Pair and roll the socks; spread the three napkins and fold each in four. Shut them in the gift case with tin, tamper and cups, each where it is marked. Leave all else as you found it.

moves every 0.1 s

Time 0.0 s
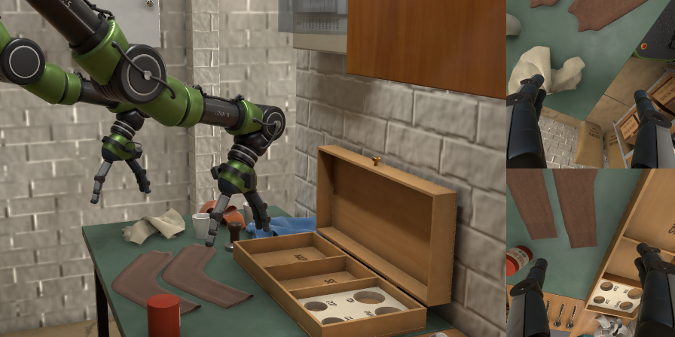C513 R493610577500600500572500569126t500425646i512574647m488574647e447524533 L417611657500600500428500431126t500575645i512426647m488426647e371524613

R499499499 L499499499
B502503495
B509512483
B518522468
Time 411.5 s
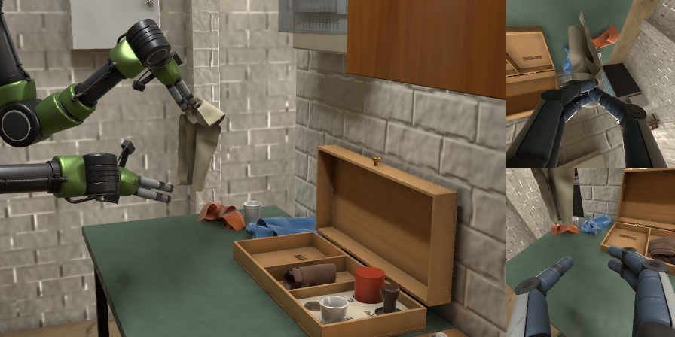C513 R448594597558538572578500437050t500466645i512533646m488533647e359555499 L462552646539579548462466586000t500506643i512497645m488498645e374559618

L499501501498497499500
L499500500
hold
hold
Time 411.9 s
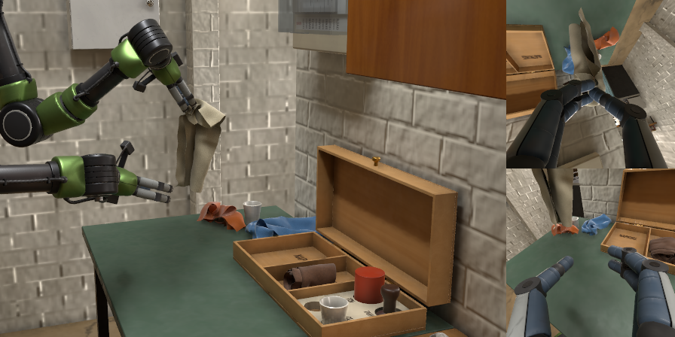C513 R448594598558538572578500437050t500466645i512533646m488533647e359555499 L462553646539579548461467586000t500506643i512497645m488498645e375559618

hold
hold
hold
hold
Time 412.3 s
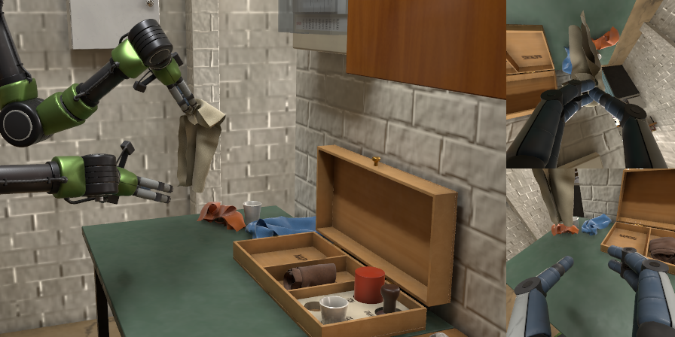C513 R448594598558538572578500437050t500466645i512533646m488533647e359555499 L462553646539579548461467586000t500506643i512497645m488498645e375559618

hold
hold
hold
hold
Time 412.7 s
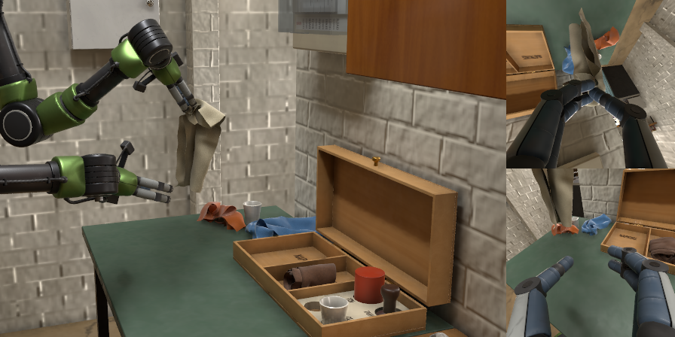C513 R448594598558538572578500437050t500466645i512533646m488533647e359555499 L462553646539579548461467586000t500506643i512497645m488498645e375559618

hold
hold
hold
hold
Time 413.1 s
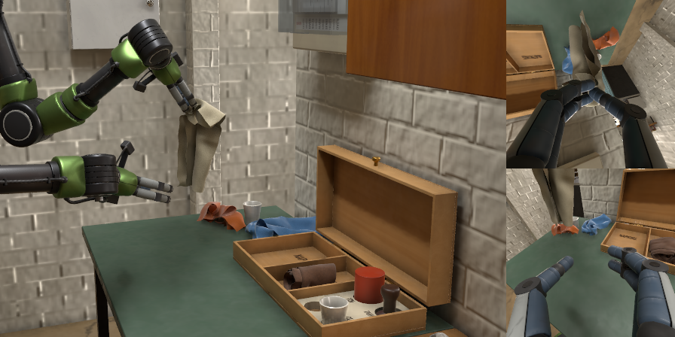C513 R448594598558538572578500437050t500466645i512533646m488533647e359555499 L462553646539579548461467586000t500506643i512497645m488498645e375559618

hold
hold
hold
hold
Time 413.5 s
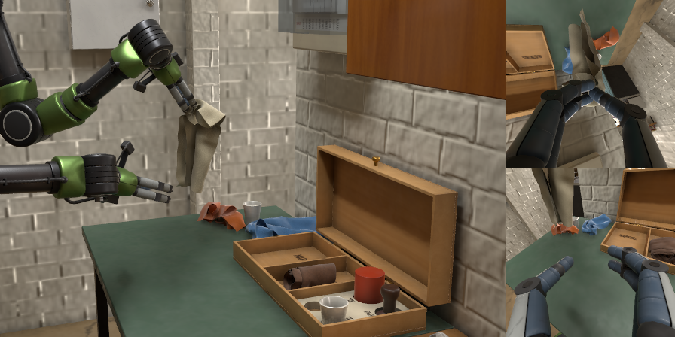C513 R448594598558538572578500437050t500466645i512533646m488533647e359555499 L462553646539579548461467586000t500506643i512497645m488498645e375559618

hold
hold
hold
hold
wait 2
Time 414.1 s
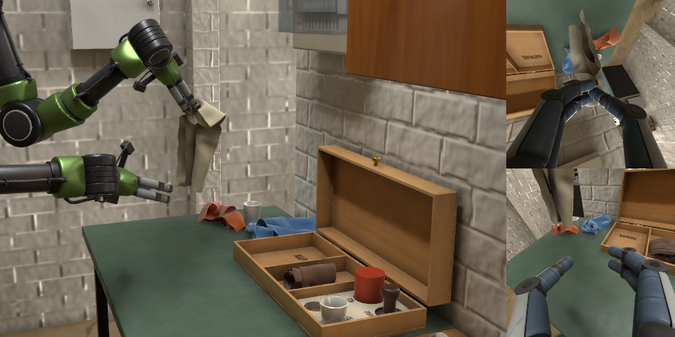C513 R448594598558538572578500437050t500466645i512533646m488533647e359555499 L462553646539579548461467586000t500506643i512497645m488498645e375559618

hold
hold
R498500506t500501500i500499500m500498500
R496501514501500499500t500505500i500495500m500495500
R494503524502500498500
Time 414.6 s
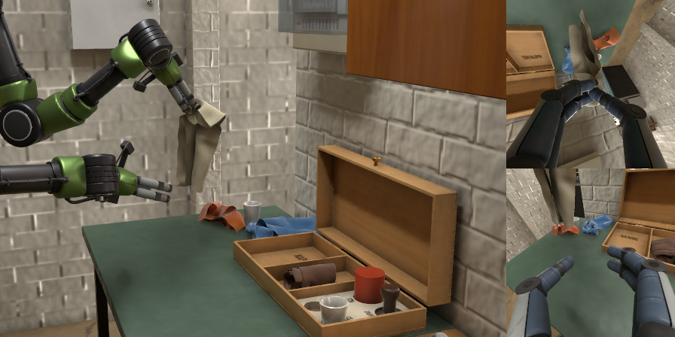C513 R448594600558537572578500437045t500468645i512531646m488531647e361555498 L462553646539579548461467586000t500506643i512497645m488498645e375559618

R493504531503500498500t500505500i500495500m500495500
R493504536503499498500t500502500i500499500m500498500
R494505537503499498500t500509498i500494499m500493499
R495505538502499498500t500502500i500498500m500498500
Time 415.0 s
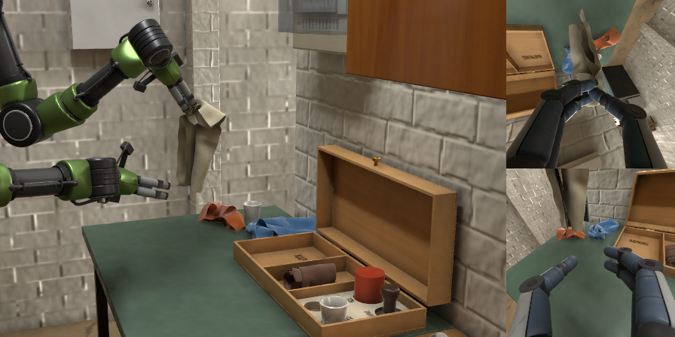C513 R446596612559533574578500438034t500475645i512526646m488526646e369557498 L462553646539579548461467586000t500506643i512497645m488498645e375559618

R496505539502499498500t500508498i500494499m500494499
R497504539503499498500t500497501i500501501m500501501
R498504539503499497500
R499504538504499497500
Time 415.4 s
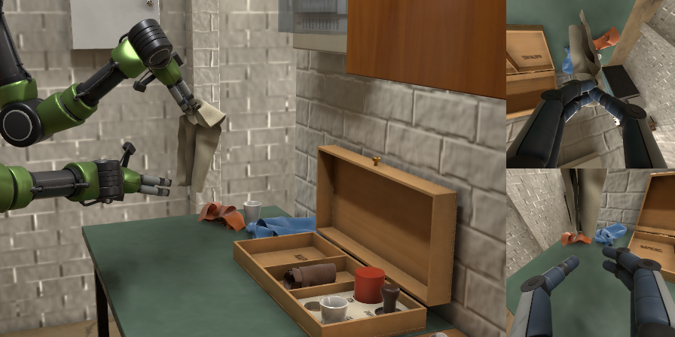C513 R445597626559529575579500438034t500474645i512525647m488525647e378560503 L462553646539579548461467586000t500506643i512497645m488498645e375559618

R500504538504498497500i500501500m500501500
R502504538504497497500
R504504537504497497500
R504504532504498497500
